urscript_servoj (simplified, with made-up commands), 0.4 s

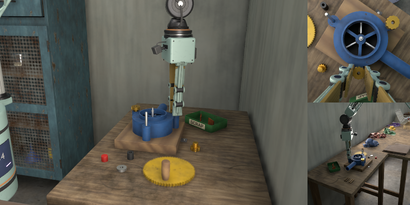R joints -14 34 106 0 40 168, 743 172 105, 0 0 -100, -43 90 0, 28. Torso joints 30. Base. Camera 877 -734 407, -22 93 -30, 97 23 1
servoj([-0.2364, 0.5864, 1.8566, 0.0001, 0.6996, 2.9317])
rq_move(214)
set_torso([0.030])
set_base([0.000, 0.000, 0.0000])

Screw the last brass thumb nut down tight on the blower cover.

servoj([-0.2366, 0.5857, 1.8574, -0.0003, 0.6987, 2.9508])
rq_move(193)
